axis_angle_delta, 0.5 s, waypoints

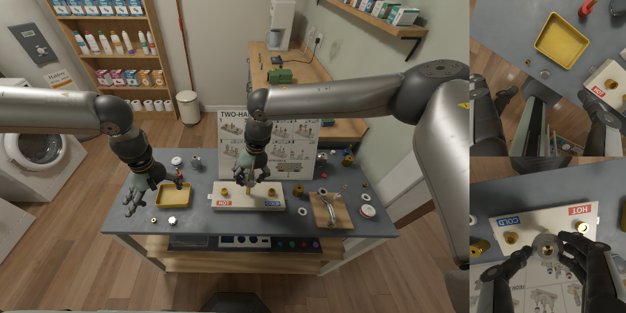R 527 -46 135, -3 5 -100, 7 100 5, 51, tips 0 -35 144, 23 25 146, 0 33 147, -23 25 146. L 438 245 166, 1 0 -100, 53 -85 1, 98, tips 0 60 146, 23 -99 132, 0 -56 147, -23 -99 132. Base. Head 1 47. Camera 135 2 683, 67 1 -74, 2 -100 0

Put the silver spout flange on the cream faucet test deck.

right position: 0.0 0.1 -0.5; gripper: 3.6; thumb: 0.0 0.7 -0.1; index: 0.0 -0.1 0.0; middle: 0.0 -1.0 -0.2; ring: 0.0 -0.1 0.0
left position: 0.0 0.0 0.0; rotation: 0.98 0.18 -0.11 0.1; gripper: 6.7; thumb: 0.0 -1.3 -0.1; index: 0.0 -0.3 -0.3; middle: 0.0 2.1 0.0; ring: 0.0 -0.3 -0.3
base: 0.0 0.0 0.0
